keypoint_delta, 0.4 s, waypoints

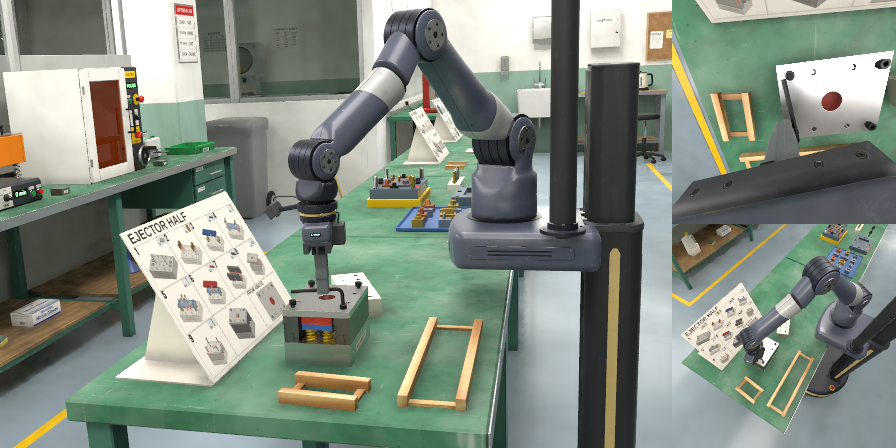R -41 384 1286, 2 100 0, 7 0 100, 0. Base. Camera 531, -1 21 98, 100 5 0

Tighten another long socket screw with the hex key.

R519484505512499481516498521
